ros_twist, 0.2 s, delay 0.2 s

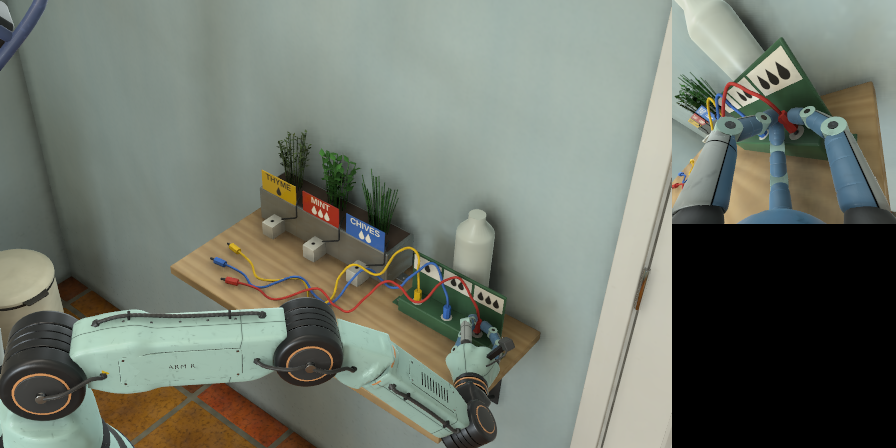R 728 -48 55, 63 77 -4, 28 -28 -92, 11, tips 0 -16 147, 14 5 147, -7 -6 141. Base. Camera -115 -1028 1290, 38 69 -62, 87 -49 0

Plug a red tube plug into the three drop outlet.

twist: {linear: {x: -0.001, y: 0.001, z: -0.028}, angular: {x: 0.00, y: 0.00, z: 0.00}}
gripper: {position: 0.049}
thumb: {thumb_x: 0.000, thumb_y: 0.000, thumb_z: 0.000}
index: {index_x: 0.000, index_y: 0.000, index_z: 0.000}
middle: {middle_x: 0.000, middle_y: 0.001, middle_z: 0.007}
cmd_vel: {linear: {x: 0.000, y: 0.000}, angular: {z: 0.00}}
